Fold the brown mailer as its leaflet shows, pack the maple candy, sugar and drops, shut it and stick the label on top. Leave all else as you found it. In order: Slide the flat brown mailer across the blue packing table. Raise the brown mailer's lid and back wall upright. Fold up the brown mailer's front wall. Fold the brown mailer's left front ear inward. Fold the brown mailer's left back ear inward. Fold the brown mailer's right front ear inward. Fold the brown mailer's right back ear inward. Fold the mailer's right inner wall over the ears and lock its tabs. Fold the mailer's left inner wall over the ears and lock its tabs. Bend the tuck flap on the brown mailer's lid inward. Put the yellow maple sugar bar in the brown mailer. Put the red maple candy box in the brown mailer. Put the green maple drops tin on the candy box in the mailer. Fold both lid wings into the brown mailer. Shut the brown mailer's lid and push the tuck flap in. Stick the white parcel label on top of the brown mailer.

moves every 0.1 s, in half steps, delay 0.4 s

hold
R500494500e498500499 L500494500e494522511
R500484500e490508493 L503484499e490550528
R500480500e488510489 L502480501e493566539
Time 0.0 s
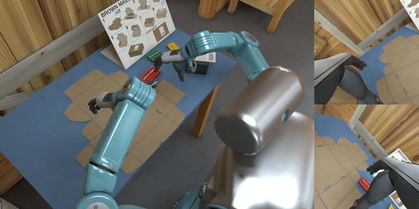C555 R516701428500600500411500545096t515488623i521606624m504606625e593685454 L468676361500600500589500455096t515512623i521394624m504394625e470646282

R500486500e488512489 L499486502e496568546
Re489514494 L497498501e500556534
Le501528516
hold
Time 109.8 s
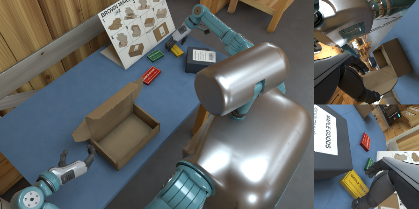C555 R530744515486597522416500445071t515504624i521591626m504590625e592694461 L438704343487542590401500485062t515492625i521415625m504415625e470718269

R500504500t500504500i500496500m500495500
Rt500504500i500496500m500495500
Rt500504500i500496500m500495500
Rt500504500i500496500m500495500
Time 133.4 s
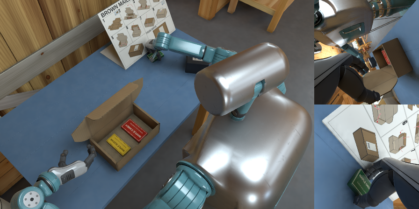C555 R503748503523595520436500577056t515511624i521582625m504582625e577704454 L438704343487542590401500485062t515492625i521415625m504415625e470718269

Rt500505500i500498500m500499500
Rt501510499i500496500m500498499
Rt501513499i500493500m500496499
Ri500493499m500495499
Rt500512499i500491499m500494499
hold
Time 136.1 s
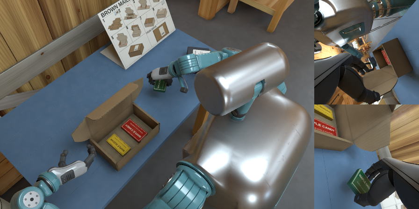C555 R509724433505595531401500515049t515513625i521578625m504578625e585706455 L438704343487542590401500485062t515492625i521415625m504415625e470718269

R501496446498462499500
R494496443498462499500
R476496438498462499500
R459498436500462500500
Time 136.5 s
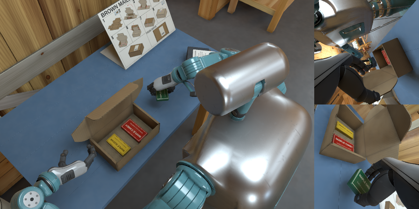C555 R510723420497595530401501486049t515513625i521578625m504578625e584706455 L438704343487542590401500485062t515492625i521415625m504415625e470718269

R442498431499462502500
R430500427499462502500
R424500426499462502500
R425504429501462503500
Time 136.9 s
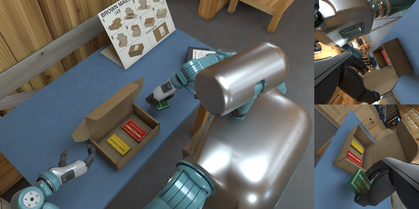C555 R506722408489595528409502459049t515513625i521578625m504578625e579706453 L438704343487542590401500485062t515492625i521415625m504415625e470718269

R435528448501470503500
R449556469499480502500
R466578491499490502500
R481582506499496502500
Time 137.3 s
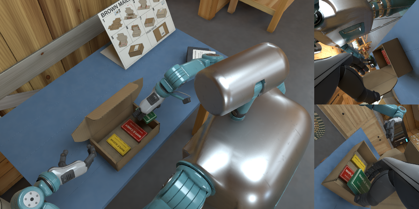C555 R492722392481595524424501436049t515513625i521578625m504578625e563706447 L438704343487542590401500485062t515492625i521415625m504415625e470718269

R493568510
R497546505
R499524502
hold
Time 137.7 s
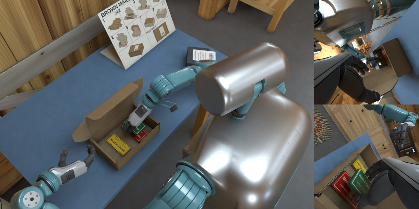C555 R482735386478595521433501426049t515513625i521578625m504578625e557709440 L438704343487542590401500485062t515492625i521415625m504415625e470718269

hold
hold
R500502500t500507500i500496500m500498500
R500504500t500501500i500499500m500499500
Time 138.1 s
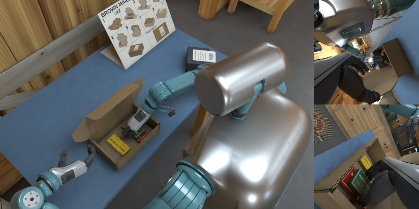C555 R481743387477595521433500426049t515513625i521578625m504578625e561714439 L438704343487542590401500485062t515492625i521415625m504415625e470718269

Rt500499500i500501500m500501500
Rt500499500i500502500m500502500
Rt500498500i500502500m500503500
Rt500497500i500503500m500503500
Rt500492500i500509500m500509500
Rt500493500i500509500
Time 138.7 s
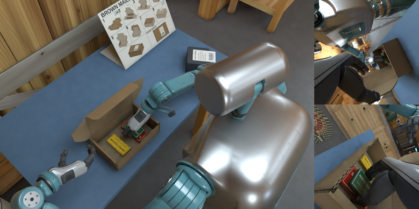C555 R481743387477595521433500426052t515511625i521579626m504579626e561714439 L438704343487542590401500485062t515492625i521415625m504415625e470718269

Rt500496500
R500496500t500502500i500498500m500498500
R505476498i500498500m500498500
R509452496502500501500t501507500i500496500m500497500
R511426492503500504500t500502500i500499500
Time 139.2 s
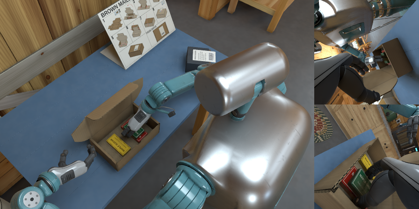C555 R481744387477595521433500426066t515505625i521587626m504587626e561714439 L438704343487542590401500485062t515492625i521415625m504415625e470718269

R515412492503498504500t500502500i500498500m500498500
R523414503504494509500t500499500i500500499m500500499
R533428515506488514500i500500499
R541452529509482518500i500501500m500501500
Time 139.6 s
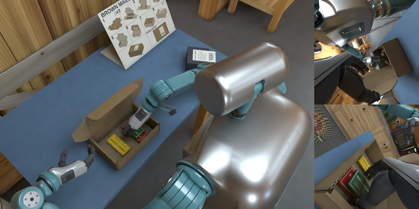C555 R482739387477595521433500426063t515507625i521586626m504586626e560712440 L438704343487542590401500485062t515492625i521415625m504415625e470718269

R546472538508478523500
R547484540509476525500
R546484542509476525500
R546484542510476523500
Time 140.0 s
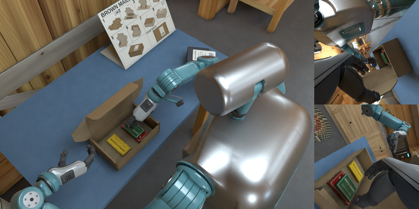C555 R486721387469592523436498423061t515509625i521585625m504585625e559706444 L438704343487542590401500485062t515492625i521415625m504415625e470718269

R544486541510476523500
R542486540510476523500
R537486542509476525500
R526484541509476525500
